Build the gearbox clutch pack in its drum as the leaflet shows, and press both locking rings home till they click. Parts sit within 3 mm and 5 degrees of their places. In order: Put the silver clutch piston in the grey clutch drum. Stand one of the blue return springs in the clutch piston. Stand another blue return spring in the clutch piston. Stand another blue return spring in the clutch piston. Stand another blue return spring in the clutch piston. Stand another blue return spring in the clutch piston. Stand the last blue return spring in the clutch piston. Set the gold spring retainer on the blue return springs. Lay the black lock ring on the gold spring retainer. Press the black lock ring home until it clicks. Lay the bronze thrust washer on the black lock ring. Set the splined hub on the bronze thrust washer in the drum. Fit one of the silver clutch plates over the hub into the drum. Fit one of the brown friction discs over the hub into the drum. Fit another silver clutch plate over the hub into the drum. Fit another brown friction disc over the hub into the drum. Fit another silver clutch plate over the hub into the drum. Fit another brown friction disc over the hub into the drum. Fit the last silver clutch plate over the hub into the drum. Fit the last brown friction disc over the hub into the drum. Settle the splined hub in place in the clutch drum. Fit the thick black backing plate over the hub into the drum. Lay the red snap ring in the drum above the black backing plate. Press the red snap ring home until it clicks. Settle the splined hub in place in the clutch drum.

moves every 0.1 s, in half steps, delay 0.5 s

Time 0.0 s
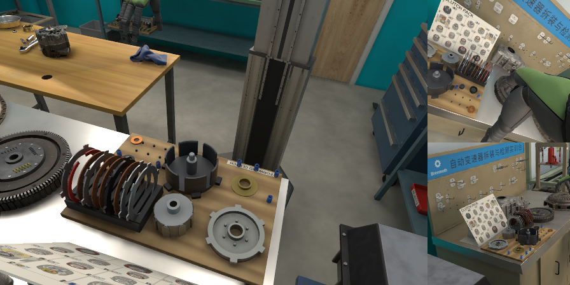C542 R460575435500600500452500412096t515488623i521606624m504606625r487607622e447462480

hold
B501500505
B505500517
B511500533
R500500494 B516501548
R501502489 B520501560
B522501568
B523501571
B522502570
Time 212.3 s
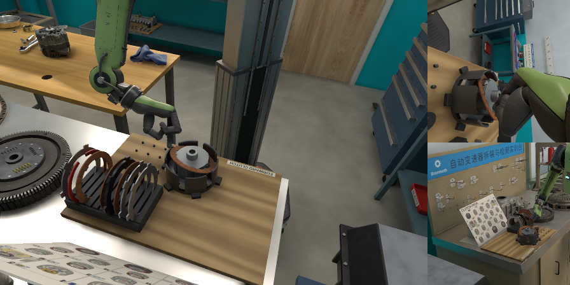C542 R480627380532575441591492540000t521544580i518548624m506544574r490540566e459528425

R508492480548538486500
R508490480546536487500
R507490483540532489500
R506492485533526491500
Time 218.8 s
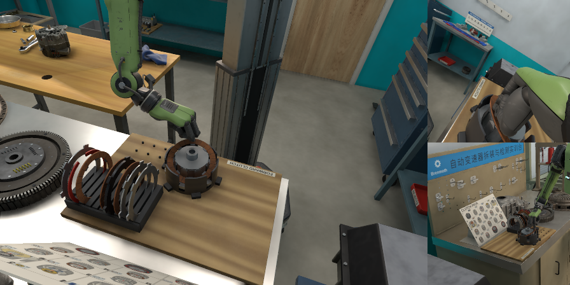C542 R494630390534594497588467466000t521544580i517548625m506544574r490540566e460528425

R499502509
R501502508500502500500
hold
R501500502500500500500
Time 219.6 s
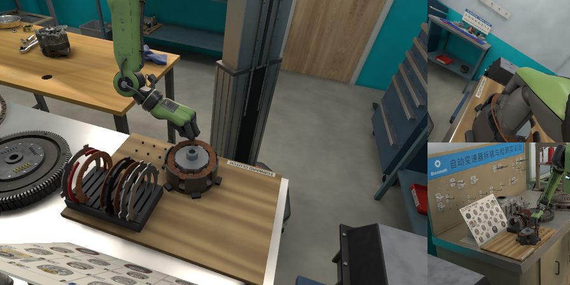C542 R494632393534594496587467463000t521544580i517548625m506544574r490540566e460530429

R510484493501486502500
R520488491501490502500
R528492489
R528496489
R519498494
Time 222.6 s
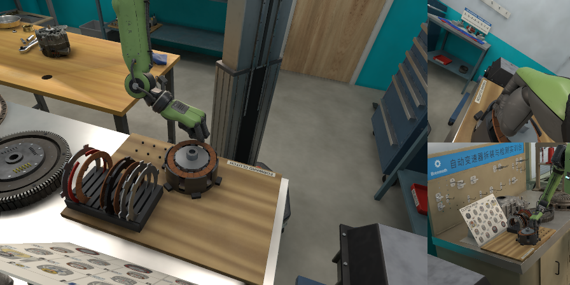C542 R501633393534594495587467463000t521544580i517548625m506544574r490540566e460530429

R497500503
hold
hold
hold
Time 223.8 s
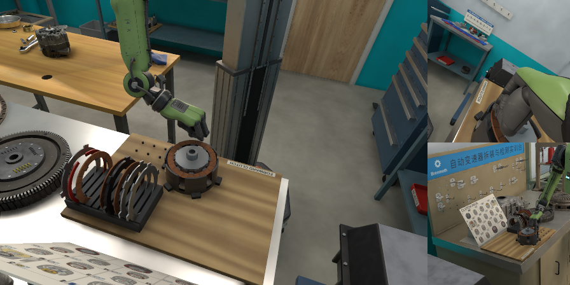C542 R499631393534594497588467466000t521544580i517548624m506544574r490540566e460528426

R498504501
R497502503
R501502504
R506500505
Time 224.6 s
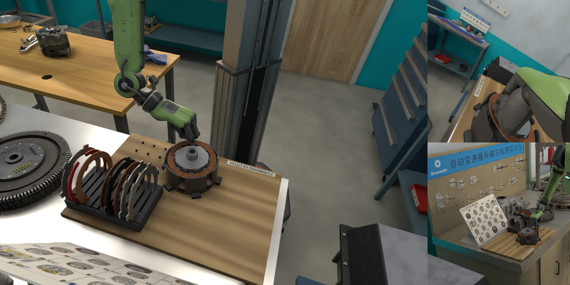C542 R494633392534594495586467461000t521544580i517548624m506544574r490540566e460531429

R505500503
R499500504
hold
hold
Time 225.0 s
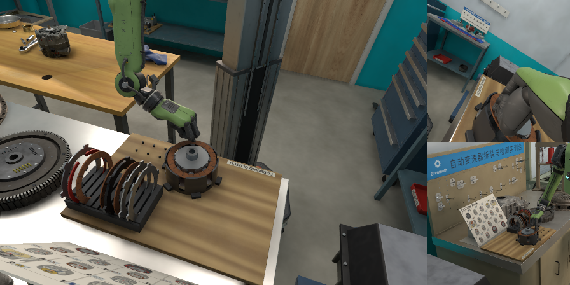C542 R494633393534594495586467461000t521544580i517548624m506544574r490540566e460531429

hold
R499500498
R499502496
R499502496500502500500
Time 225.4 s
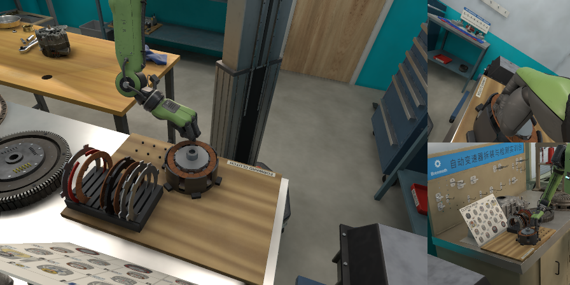C542 R495633394534594495586467461000t521544580i517548624m506544574r490540566e460531430

hold
hold
hold
R499480498507496496500
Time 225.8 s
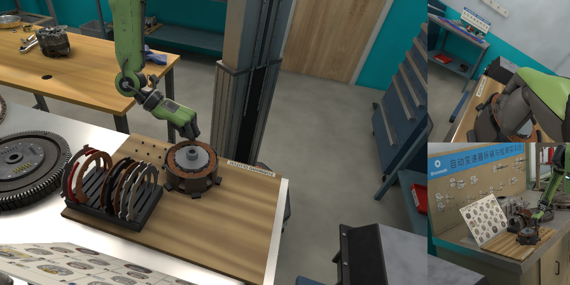C542 R494633394534594495586467461000t521544580i517548624m506544574r490540566e460531430

R499462496516492491500
R499456496520492490500
R499460496518492490500
R500474500513494494500
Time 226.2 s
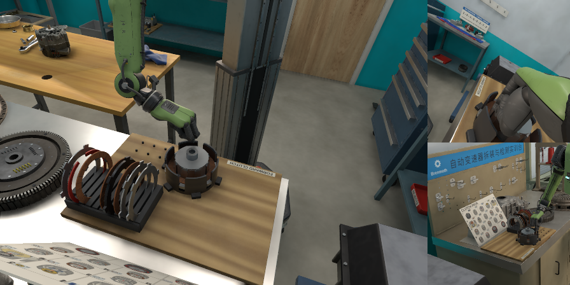C542 R494634393534594495586467461000t521544580i517548624m506544574r490540566e460531430

hold
hold
R500500500
Ri500501500
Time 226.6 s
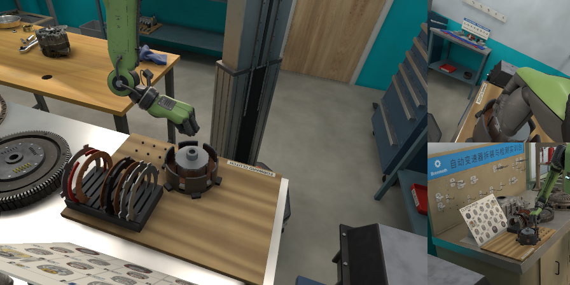C542 R494626393540592507586466461000t521544580i517548624m506544574r490540566e460527424

Rt500501508i499509503m500500504
Rt498492529i500528505m499504522
Rt496468543i501542503m499527543
Rt495449534i504541499m500552544
Rt496454515i506532495m501556527
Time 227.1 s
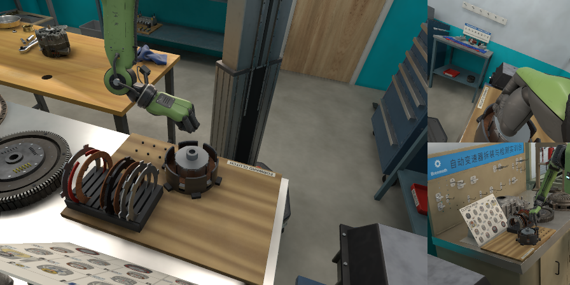C542 R494624393541590512586466462000t521544580i517548624m506544574r490540566e460525422

Rt498471499i503518495m501535507
Ri504509498m501517500
hold
Ri502503499
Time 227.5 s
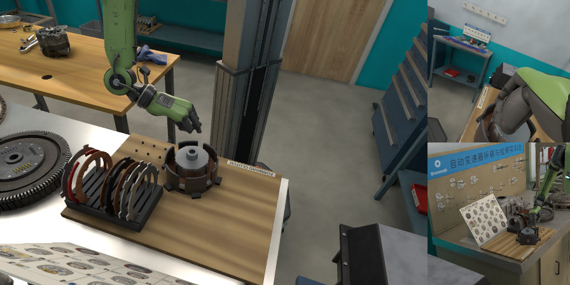C542 R494624393541590512586466462026t518527618i517582629m505556609r490540566e460525422

hold
R500492500e500494500
R500478500e500480500
R500466500e500468500
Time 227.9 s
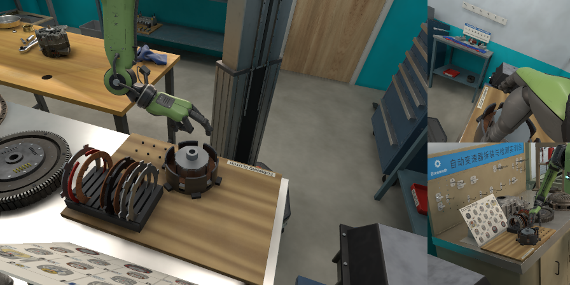C542 R494624393541590512586466462096t515489623i522603625m506603625r490540566e460525422

R503466501e501466502
R503476501e501478502
hold
hold
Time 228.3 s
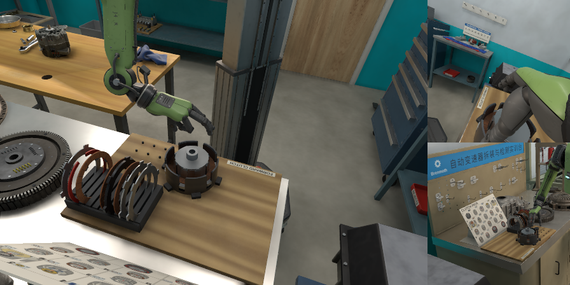C542 R494623393541590512586466462096t515488623i524606624m506606626r490540566e460523421

hold
hold
R500500500
hold
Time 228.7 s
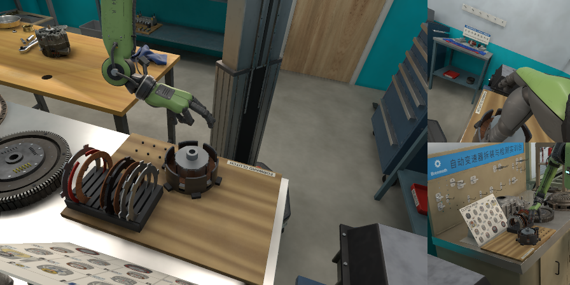C542 R494617393541590512586466462096t515488623i524606624m506606626r490540566e460518421

hold
hold
hold
hold
hold
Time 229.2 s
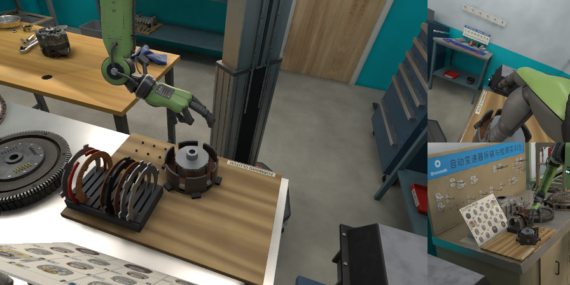C542 R494617393541590512586466462096t515488623i524606624m506606626r490540566e460518421

hold
R490500480497500505500t500511502i500492501m500495500
R478498457497498509500t500518502i500485501m500488500
R467494435497496516500i500486501
R458490421496494520500t500512500i500488500m500489500
R454486414495494525500t500511500i500488500m500488500
R454484414494496527500t500513500i500489500m500488500
R452482415492496528500t500513500i500488500m500488500
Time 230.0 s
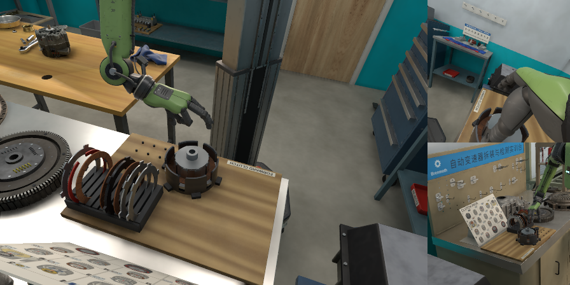C542 R492617390539591511587468462094t515493624i524601625m506603625r490540566e460518421

R456480420492496528500t500510500i500488500m500488500
R462482434493496525500t500509500i500487500m500488500
R472488450496498520500t500509500i500487500m500487500
R485494473497500511500t500510500i500488500m500487500
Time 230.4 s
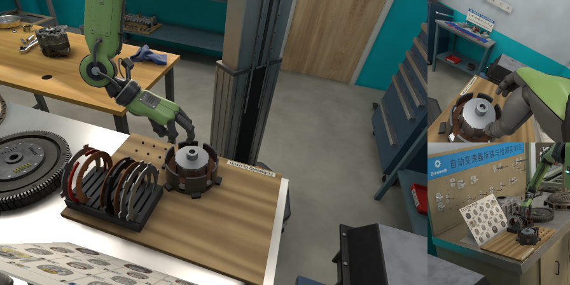C542 R481615371521597509593483467055t515513625i524582626m506585626r490540566e463512407

R495498491499500504500t500510500i500494500m500488500
Rt500504500i500496500m500494500
Rt500501499m500499499
Rt501507497i499495498m500496498r500500499
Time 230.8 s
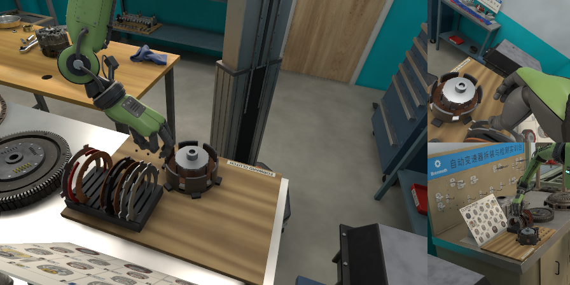C542 R473611358505600505595497470031t515524625i524568626m506572626r490540566e465508399

Rt500502500i500499500m500498500r501500500
Rr500500501
Rr500500501
hold
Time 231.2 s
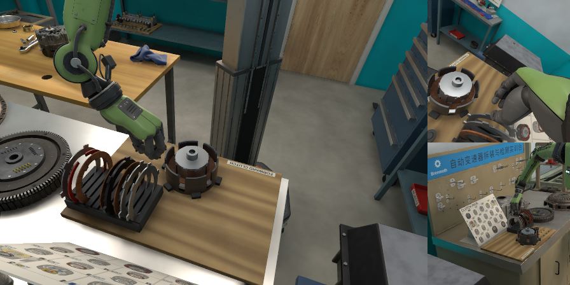C542 R472611356501600505595500470011t515533625i524559626m506560626r490540566e466507397

hold
hold
hold
hold
hold
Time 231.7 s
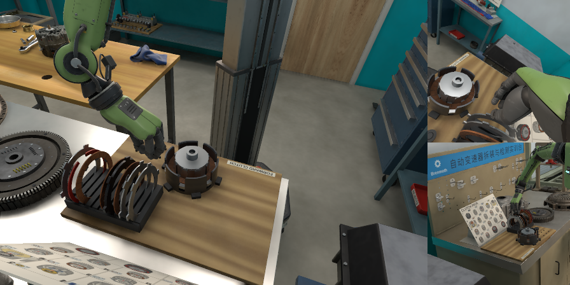C542 R472611356502600505595500470008t515535625i524558626m506558626r490540567e466507397

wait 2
R502510499492500502500
R503524497485500505500
R504530499481500506500
R504530499479500507500
R501528497481500506500
R504522499485500505500
R504518499489500504500
R506516498489500504500
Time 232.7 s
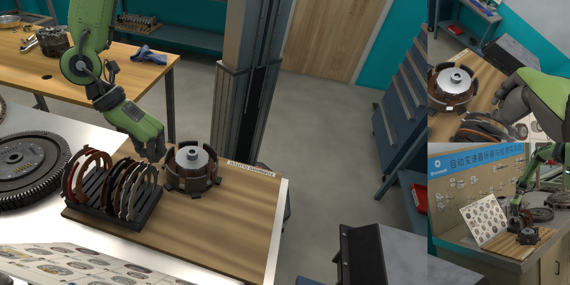C542 R472615355499600496595500470008t515535625i524558626m506558626r490540567e465509400

R504516499489500504500
R502516499489500504500
R502510499492500502500
hold
